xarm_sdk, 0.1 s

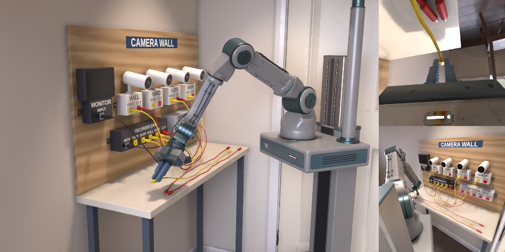R 701 64 79, 64 38 -66, -50 86 1, 11. Base. Camera 1076 1418 542, -34 -92 -19, -94 35 0
arm.set_servo_cartesian([700.8, 64.3, 79.4, 179.1, 48.3, -150.4])
arm.set_gripper_position(83)
base.move(0.0, 0.0, 0.0)

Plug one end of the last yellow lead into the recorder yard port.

arm.set_servo_cartesian([699.5, 53.1, 115.6, 179.1, 48.4, -157.1])
arm.set_gripper_position(0)
base.move(0.1, 0.0, 0.0)
